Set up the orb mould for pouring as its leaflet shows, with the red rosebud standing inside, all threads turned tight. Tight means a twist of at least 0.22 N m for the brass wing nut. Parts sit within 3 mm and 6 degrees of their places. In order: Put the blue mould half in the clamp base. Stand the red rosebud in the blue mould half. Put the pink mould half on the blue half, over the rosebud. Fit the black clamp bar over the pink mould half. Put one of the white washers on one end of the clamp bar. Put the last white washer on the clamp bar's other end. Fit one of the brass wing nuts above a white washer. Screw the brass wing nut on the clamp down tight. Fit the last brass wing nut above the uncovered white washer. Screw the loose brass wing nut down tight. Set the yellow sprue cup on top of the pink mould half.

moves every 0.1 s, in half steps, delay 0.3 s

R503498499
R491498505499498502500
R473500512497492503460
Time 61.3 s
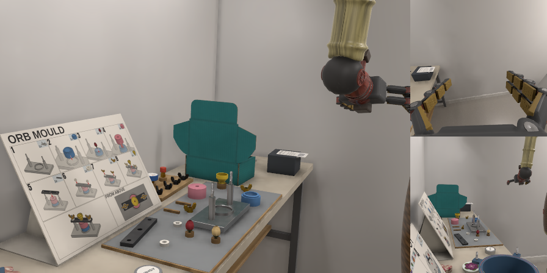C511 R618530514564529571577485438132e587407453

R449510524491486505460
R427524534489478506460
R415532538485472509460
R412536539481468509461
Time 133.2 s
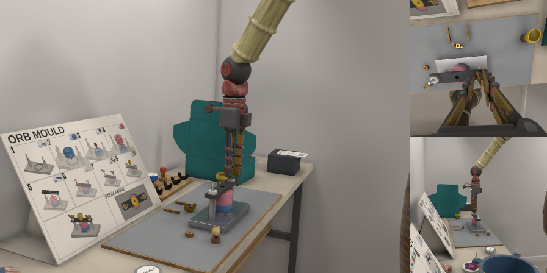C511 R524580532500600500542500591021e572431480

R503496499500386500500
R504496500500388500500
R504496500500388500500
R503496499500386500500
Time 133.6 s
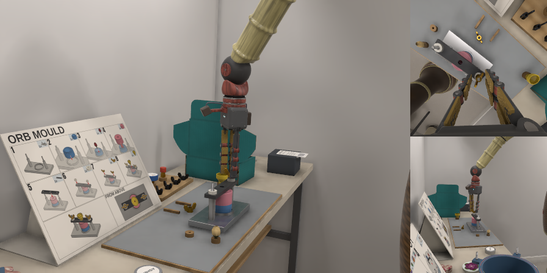C511 R524580532500600500456500590044e572432480

R503496499500386500500
R503496499500388500500
R503496499500388500500
R503496499500386500500
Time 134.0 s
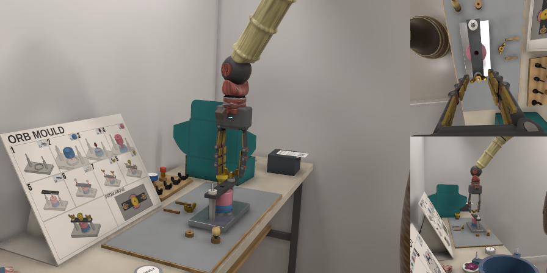C511 R524580532500600500408500539051e572432480

R504498500502386501500
R504498500502388501500
R503496499501388498500
R503496499501386498500
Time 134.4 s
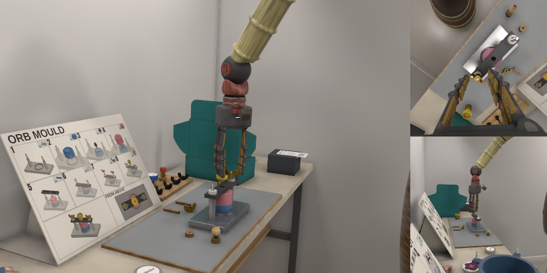C511 R524580532500600499409499458051e572432480

R503496499500386500500
R504496500500388500500
R503496499502388501500
R503498499500386500500
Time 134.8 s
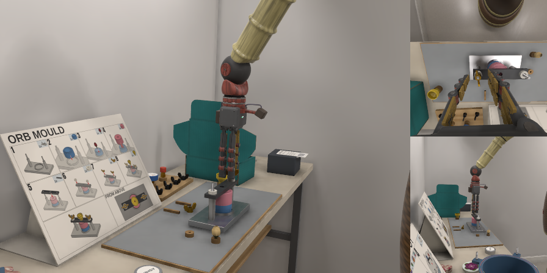C511 R524580532500600500469500405051e572432480

R503496499500386500500
R502496501500388500500
R503496499502388501500
R503496497502386501500
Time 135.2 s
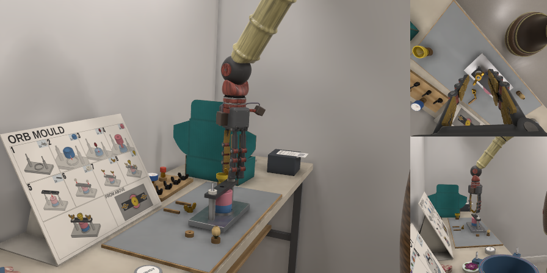C511 R524580532500600500549500413051e572432480

R503496497500386500500
R503496499500390500471
R502496501500406500500
R504496500500426500500
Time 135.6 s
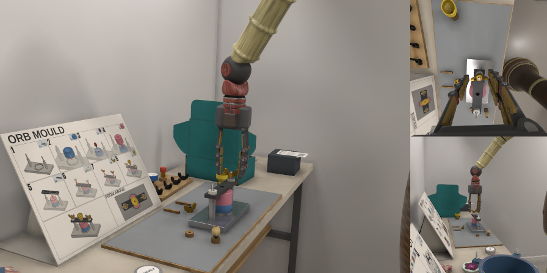C511 R524580532500600500599500487051e572432480

R504496500500458500500
hold
R503496499
hold
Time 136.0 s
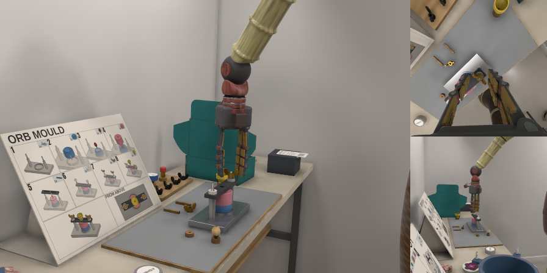C511 R524580532500600499588500548043e572432480

hold
hold
hold
hold
